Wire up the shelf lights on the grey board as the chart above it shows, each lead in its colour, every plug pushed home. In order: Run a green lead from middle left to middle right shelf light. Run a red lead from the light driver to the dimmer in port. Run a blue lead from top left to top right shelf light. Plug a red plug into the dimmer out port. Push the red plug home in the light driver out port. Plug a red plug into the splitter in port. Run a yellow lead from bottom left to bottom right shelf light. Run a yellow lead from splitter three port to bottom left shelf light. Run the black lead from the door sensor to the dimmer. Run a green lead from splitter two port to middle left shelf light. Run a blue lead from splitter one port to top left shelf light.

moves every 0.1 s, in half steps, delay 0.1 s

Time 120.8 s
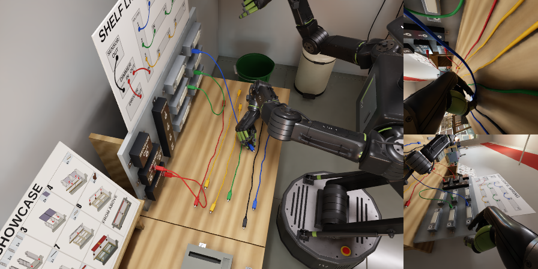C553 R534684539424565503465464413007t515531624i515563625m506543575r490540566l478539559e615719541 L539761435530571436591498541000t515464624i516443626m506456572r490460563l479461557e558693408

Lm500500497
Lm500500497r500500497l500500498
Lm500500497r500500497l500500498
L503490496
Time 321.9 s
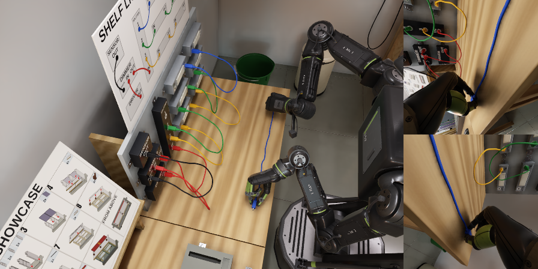C553 R570761486519571568404501526002t515536625i515561627m506544574r490541567l478539560e607690511 L537761375478571433595499468000t515465624i516443625m506457572r490460564l479461558e601769347

Rt504529486i506470485 Lt502485495i502515494m500500497r500500497
Rt504530485i506469484r500500497l501500497 Lt503487496i503514495m500500497l501500498
R502502498i506468484m501500497r500500497l501500497 Lm500500497r500500497l500500498
Rr500500497 Lm500500497l500500498
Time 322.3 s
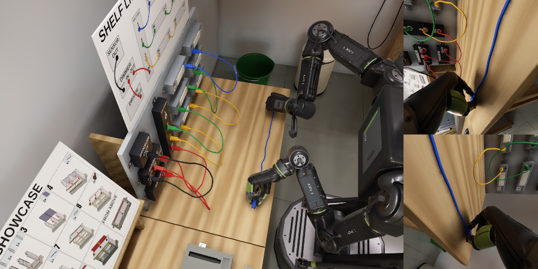C553 R570761486519571568404501526000t515538623i516560626m506544571r490540563l479539557e607690511 L537761375478571433595499468001t515465624i516443625m506457569r490460561l479460555e601769347

Rm500500497r500500497l500500498 Lt503485495i502515494m500500497r500500497l500500498
Rm500500497r500500497l500500498 Lm500500497l500499498
Lm500500497r499499498
Rm500500497r500501497l500501498 Lt502486495i502514495m500499498
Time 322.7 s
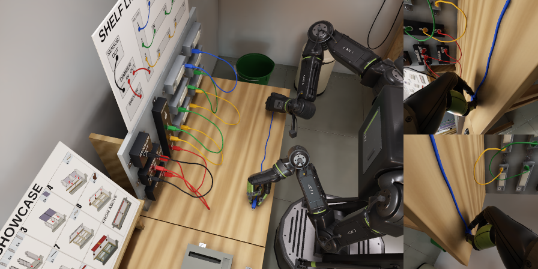C553 R570761486519571568404501526000t515538623i516559626m506544568r490540560l479539554e607690511 L537761375478571433595499468001t515465624i516443625m506456565r491460558l479460552e601769347

R500496498 L500494500m500499498l500499499
R498486498500502500500m500500497 L498486502502500500500m500499499r500499499
R488470498t504526488i506471486m500500497r499501498l500501499e498480498 L491470505502500502500
R474454498500502502500t503518493i504479491l500501499e498466498 L480454511501502506500
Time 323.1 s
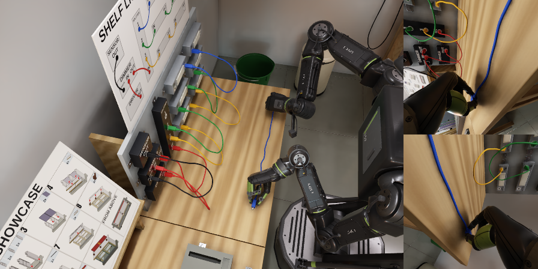C553 R569759486520571568404501527000t515538623i516559626m507545565r490541557l479540552e607688510 L537759375478571433595499468001t515465624i516442626m507455563r490459557l478459551e599768349

R456442499500500502500t502512496i503484494m500501498l500501499 L469446517503506509500r500498499
R441438501500496500500r500501499l500501499 L458444520504512511500
R443436489498488500500r500502499 L456444523506518511500
R456434469496480501500t502514495 L466444525504524511500
